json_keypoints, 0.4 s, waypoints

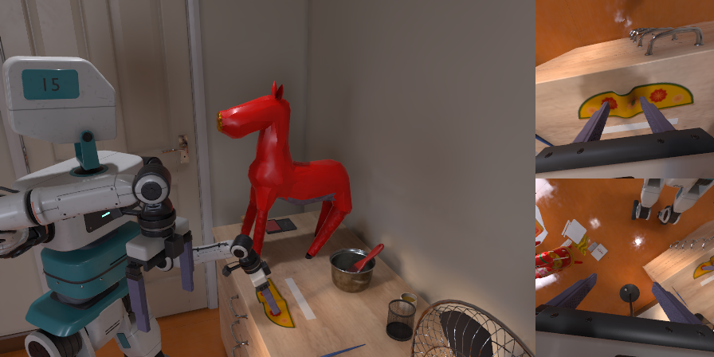R 515 -242 422, 0 0 -100, 0 100 0, 128. L 465 330 17, 28 26 -92, -68 73 0, 71. Camera 1031 -807 980, -42 83 -37, 89 45 -1
{"right": {"points": [514.7, -242.0, 541.8, 514.8, -315.9, 421.7, 514.9, -167.9, 421.8]}, "left": {"points": [431.2, 298.8, 127.5, 433.7, 363.2, 16.4, 495.8, 296.4, 16.6]}}

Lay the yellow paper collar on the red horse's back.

{"right": {"points": [515.9, -240.9, 541.7, 515.9, -314.9, 421.7, 516.0, -166.9, 421.7]}, "left": {"points": [430.3, 298.7, 120.5, 437.4, 358.0, 9.4, 490.2, 301.1, 9.6]}}
